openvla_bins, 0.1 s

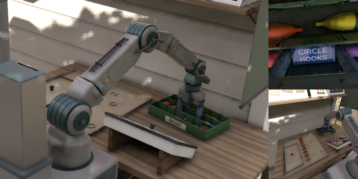R 235 110 1908, -7 91 41, 71 33 -62, 88. Base. Camera 895, 7 -91 -41

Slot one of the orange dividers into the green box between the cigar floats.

129 117 123 128 128 128 205 128 128 128
